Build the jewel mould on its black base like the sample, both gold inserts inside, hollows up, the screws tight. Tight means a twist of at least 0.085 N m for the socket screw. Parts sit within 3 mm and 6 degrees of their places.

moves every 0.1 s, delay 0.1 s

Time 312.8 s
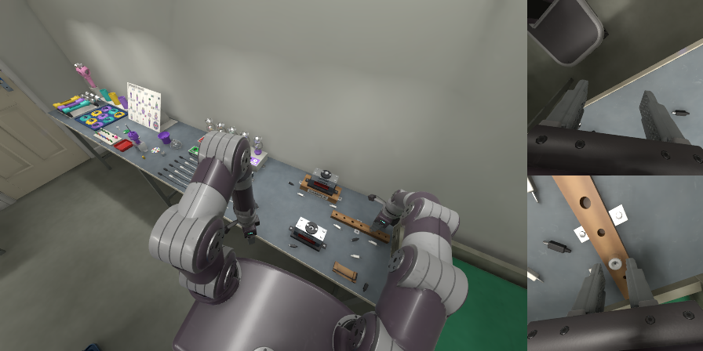C549 R633703344499600499571501570030e601601301 L484687328500600500471500596070e480560317

R499514499
R500509499
R500504499
hold
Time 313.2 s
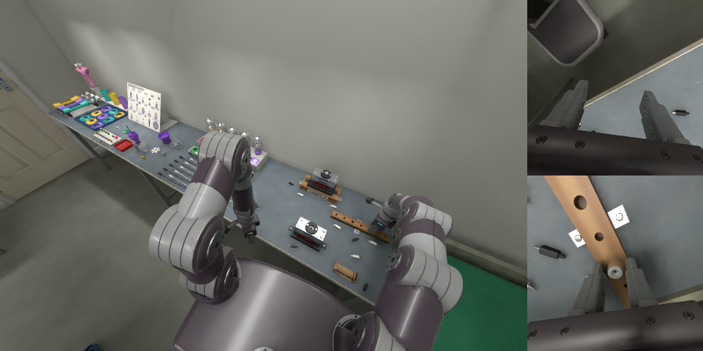C549 R633708344499600499571501570030e602605301 L484687328500600500471500596070e480560317

hold
R499499499500499500470
hold
hold
hold
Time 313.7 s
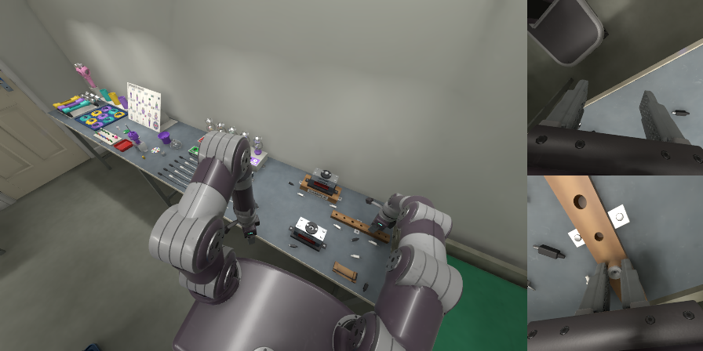C549 R633708344499600499571501571018e602605301 L484687328500600500471500596070e480560317

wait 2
R499490499
R498480499
R496475499
R490475499
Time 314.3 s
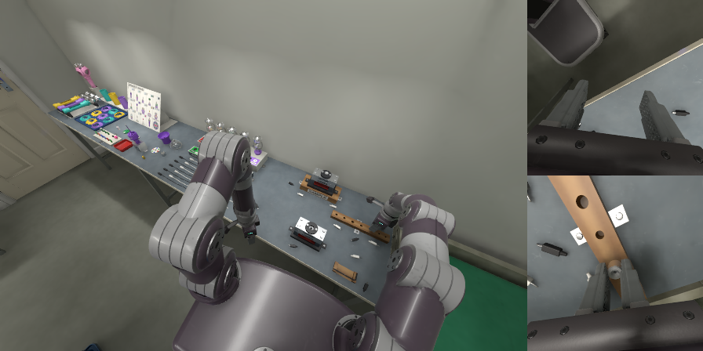C549 R633703344499600499571501571018e601599301 L483687328500600500471500596070e480560317

R477474498
R463472496
R451471495500500500500
R445471495
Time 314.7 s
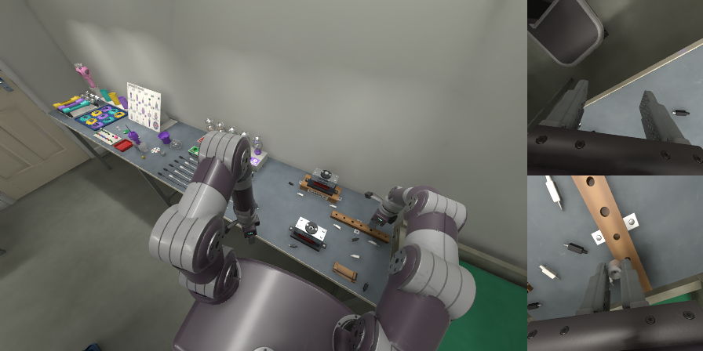C549 R622692343500600500571500571018e593584300 L483687328500600500471500596070e480560317

R442473495
R441475494
R441477494
R440478494
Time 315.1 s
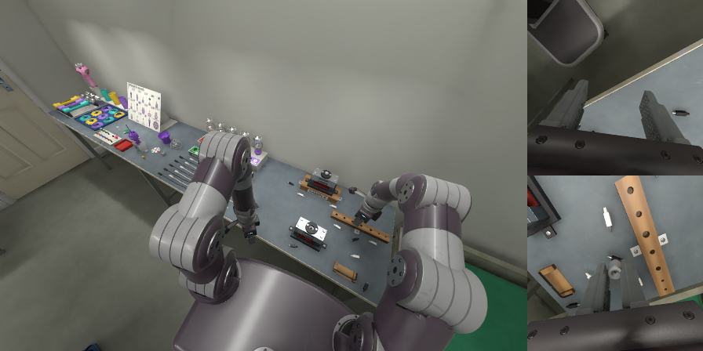C549 R602683341500600500571500571018e582573299 L484687328500600500471500596070e480560317

R439480494
R439482494
R439485495
R441490495
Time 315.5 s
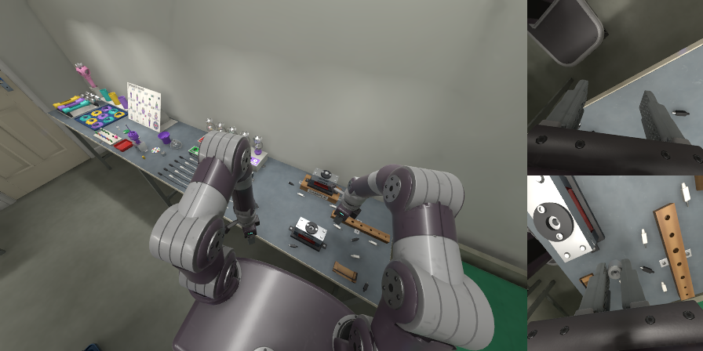C549 R574674339500600500571500571018e564562295 L484687328500600500471500596070e480560317

R449498495
R461506496
R477512497
R490514498500500500500
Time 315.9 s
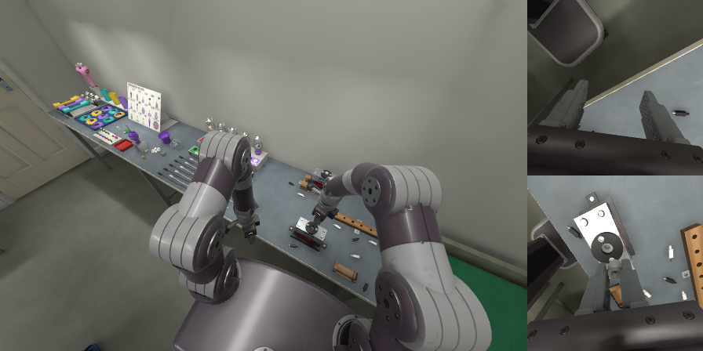C549 R555674338500600499571501571018e555562295 L484687328500600500471500596070e481560317

R497509499
R499503499
hold
hold
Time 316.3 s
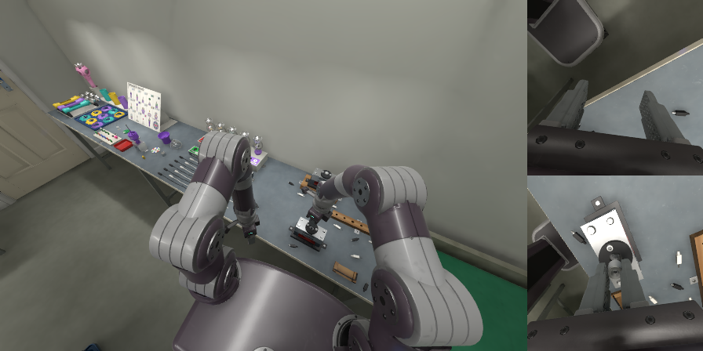C549 R553678337500600499571501571018e554563296 L484687328500600500471500596070e480560317

hold
hold
R501500499
hold
R501499499
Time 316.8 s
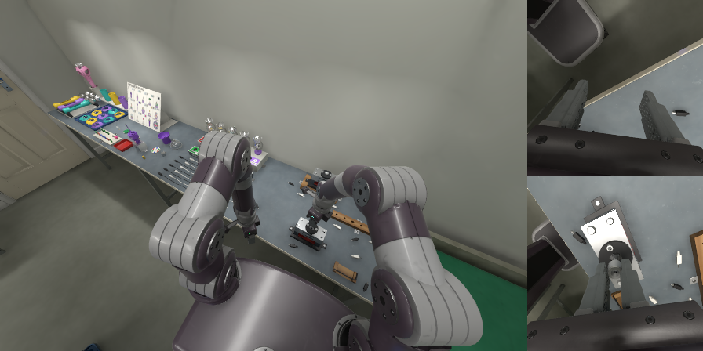C549 R553678337500600499571501571018e554563297 L484687328500600500471500596070e480560317

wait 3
R500501498
R500502498
R501503498
R501504499
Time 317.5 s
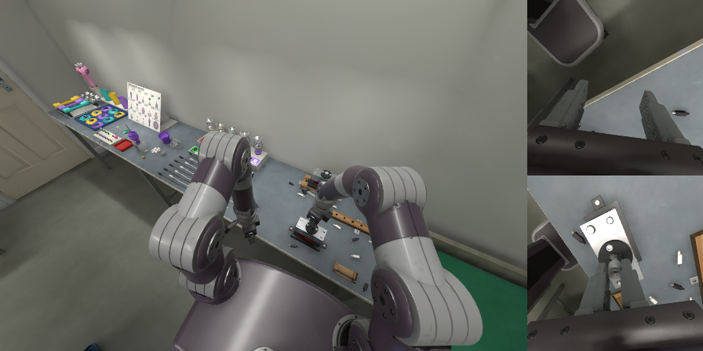C549 R553678337500600499571501571018e554564297 L484687328500600500471500596070e480560317

R500505499
R500505499
R500505499
R500505499
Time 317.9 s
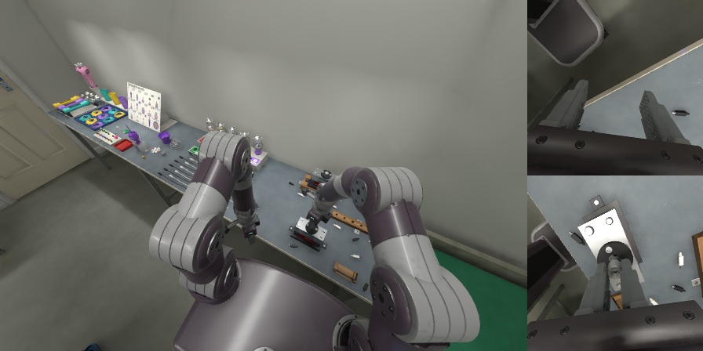C549 R554681337500600499571501571018e554566298 L484687328500600500471500596070e480560317

R500504499
R500504499
R500503499
R500503498
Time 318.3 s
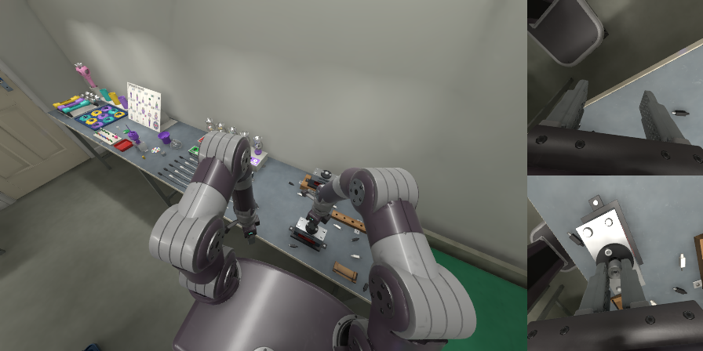C549 R554683337500600499571501571018e554567299 L484687328500600500471500596070e480560317

R500503498
R500504498
R500505499
R500505499
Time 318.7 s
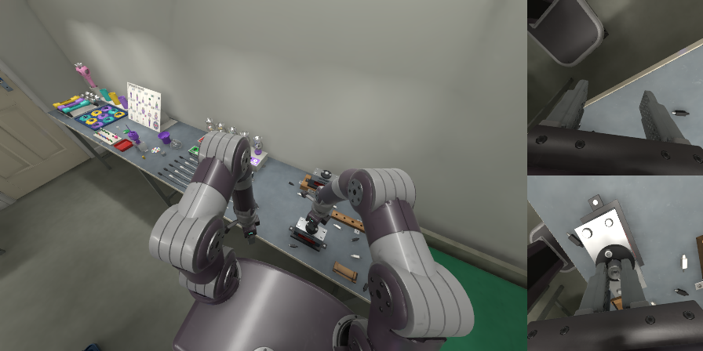C549 R553685337500600499571501571018e554568300 L484687328500600500471500596070e481560317

R500505500
R500504499
R500505499
R500505499
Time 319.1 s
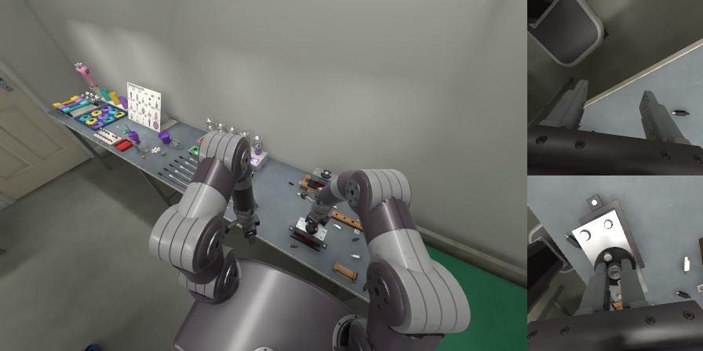C549 R553687337500600499571500571018e554570301 L484687328500600500471500596070e480560317

R500505499
R500499499
hold
hold
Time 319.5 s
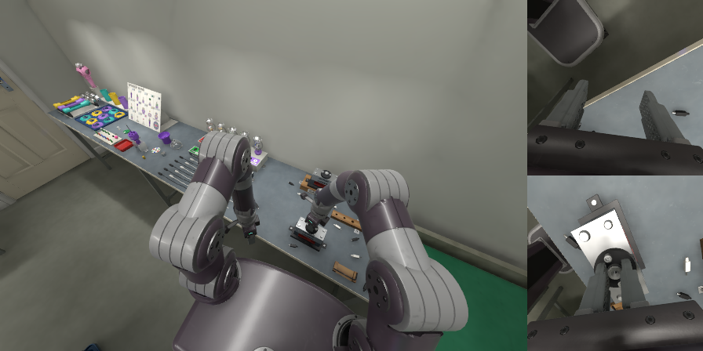C549 R554688337500600500571500571018e555570302 L484687328500600500471500596070e481561318

hold
hold
hold
hold
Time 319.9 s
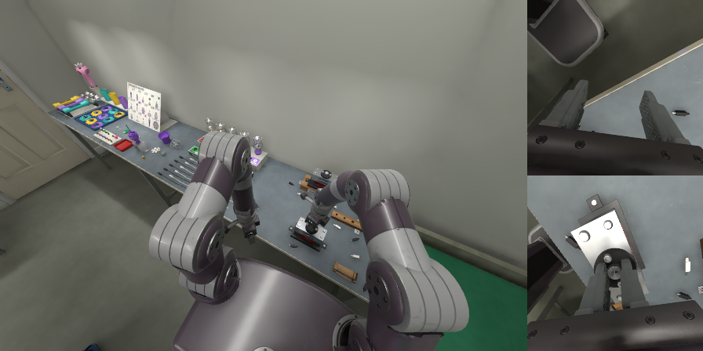C549 R553688337500600499571500571018e554570301 L484687328500600500471500596070e480560317

R500500499
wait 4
R500500499500500500531
hold
hold
hold
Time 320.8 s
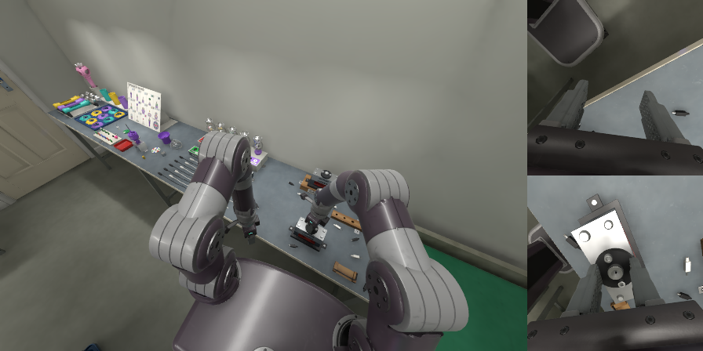C549 R553688337500600499571500571049e554571301 L484687328500600500471500596070e481560317

R501495499
R501487499
R506476496
R515466492
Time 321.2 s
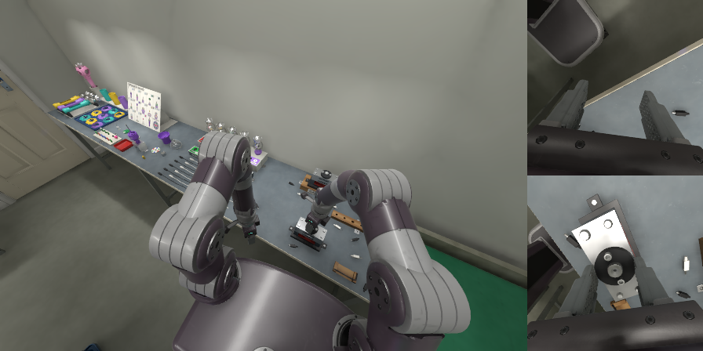C549 R554686337500600499571501571049e554569300 L484687328500600500471500596070e480560317

R525460488
R532459485
R531467485
R524480488
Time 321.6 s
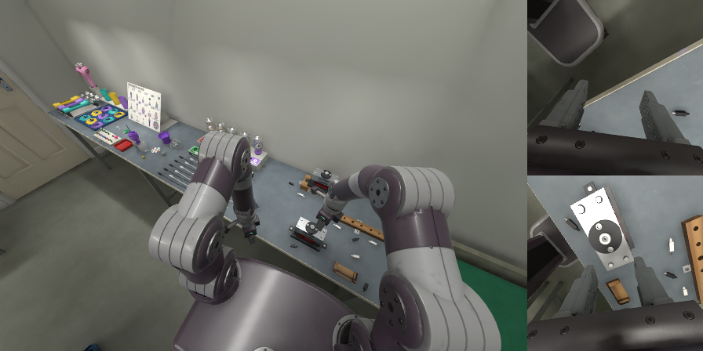C549 R564669333500600500571500571049e561555288 L484687328500600500471500596070e480560317

R514492493499500500500
R506498497
hold
hold
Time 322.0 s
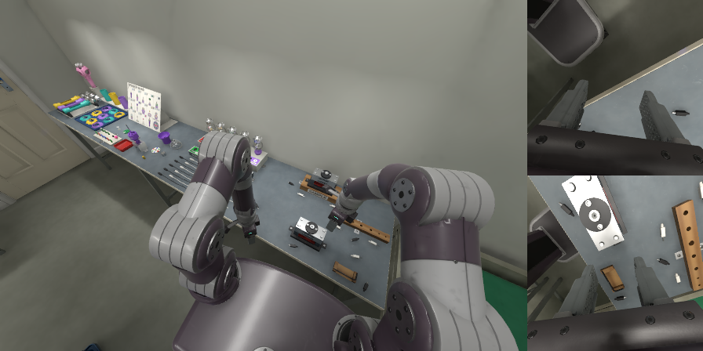C549 R569666330499600499571501571049e563554287 L484687328500600500471500596070e480560317

hold
hold
R500499499
hold
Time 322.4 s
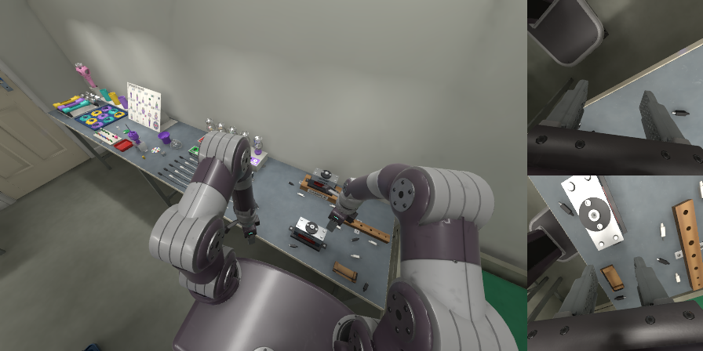C549 R570666330500600499571501571049e563554287 L484687328500600500471500596070e480560317

hold
hold
hold
hold
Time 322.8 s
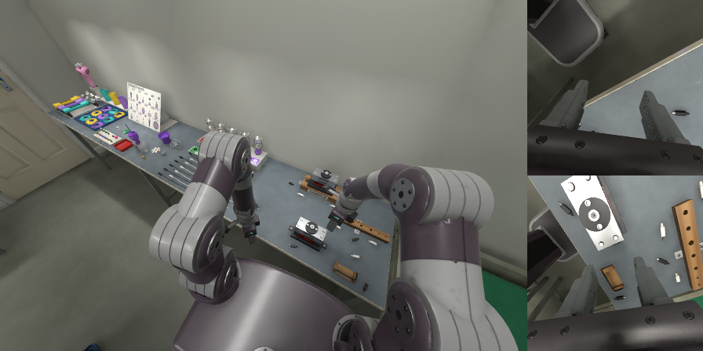C549 R570666330500600499571501571049e563554287 L484687328500600500471500596070e480560317

done
